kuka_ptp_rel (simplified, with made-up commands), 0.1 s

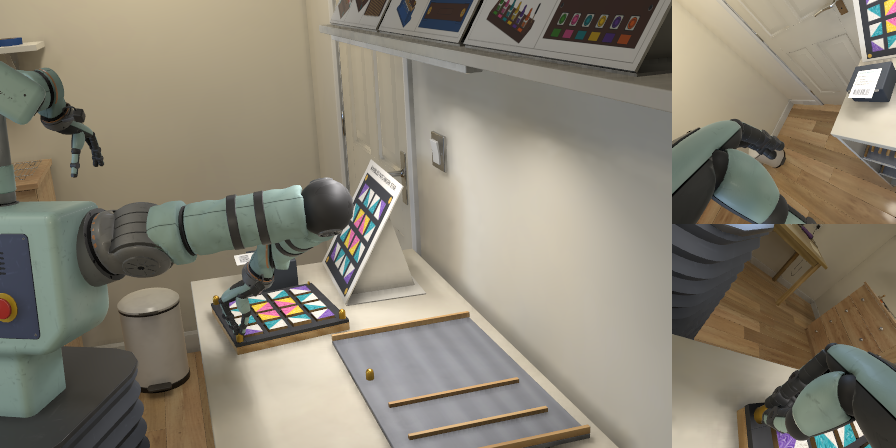R joints 48 96 -68 127 -76 39 113, 329 -268 51, 1 0 -100, 19 98 1, 0, tips 12 31 104, 17 42 105, 3 45 105. L joints 146 59 -97 118 126 -88 113, 399 57 379, 0 0 -100, -100 0 0, 81, tips 13 10 103, 18 -89 104, 3 -90 105. Torso joints 255. Base. Camera -1067 -868 717, 92 25 -29, 24 -97 -8

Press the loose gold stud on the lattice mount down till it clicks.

R: PTP_REL {A1 0.00, A2 0.06, A3 0.01, A4 0.06, A5 0.02, A6 -0.02, A7 0.01}
R: GRIP(0.0)
L: PTP_REL {A1 0.06, A2 0.01, A3 0.01, A4 0.02, A5 0.04, A6 -0.02, A7 0.02}
